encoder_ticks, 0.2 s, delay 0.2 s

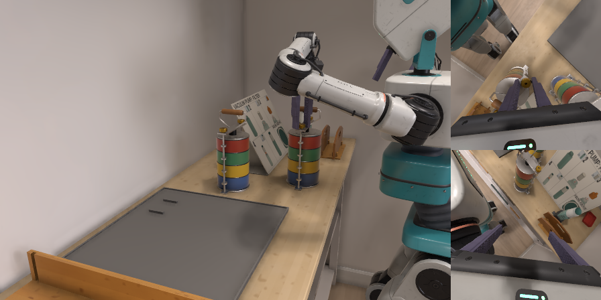R joints 127 76 -46 132 -35 115 26, 198 -265 1198, 34 20 -92, 78 -61 15, 128. L joints 112 26 -83 101 -67 102 -133, 392 79 1089, 0 0 -100, 52 86 0, 33. Torso joints 344. Base. Camera -53 1204 1376, 53 -80 -30, -84 -55 -2
3489,2915,1525,3551,1648,3358,2344,128,3321,2346,1104,3198,1284,3211,539,33,344,0,0,2048

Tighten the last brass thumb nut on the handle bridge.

3490,2913,1525,3549,1649,3359,2345,128,3386,2349,1026,3194,1330,3159,1044,33,344,0,0,2048
